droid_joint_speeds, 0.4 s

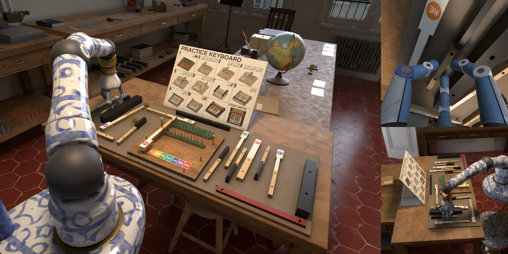R joints -50 60 -29 53 27 73 116, 548 379 38, -1 0 -100, 0 -100 0, 25, tips 0 -21 147, 18 11 146, -18 10 146. Torso joints 495. Base. Camera -172 -371 585, 75 37 -55, 47 -88 5

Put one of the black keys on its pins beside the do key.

[0.00, 0.02, 0.01, 0.02, 0.00, -0.04, -0.01, 0.82, 0.000, 0.000, 0.000, 0.000, 0.000, 0.000, 0.000, 0.000, 0.000, 0.000, 0.000, 0.000, 0.000]
